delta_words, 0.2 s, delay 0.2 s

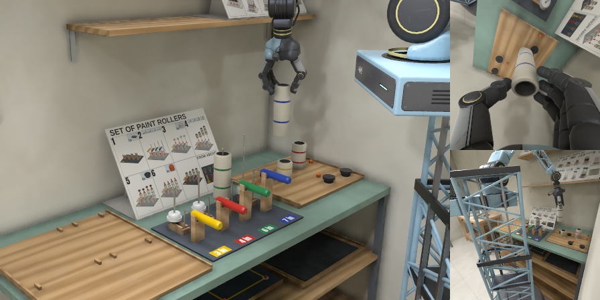R 202 377 1829, 7 98 20, -93 -1 38, 51, tips 0 -38 176, 30 31 178, 0 36 178, -30 31 178. Base. Camera 750, 0 32 95, 100 -1 0

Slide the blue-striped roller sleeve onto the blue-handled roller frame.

R left 69 up 33 near 72 tipaway 0 close 15t500503499i500501500m500495499r500501500
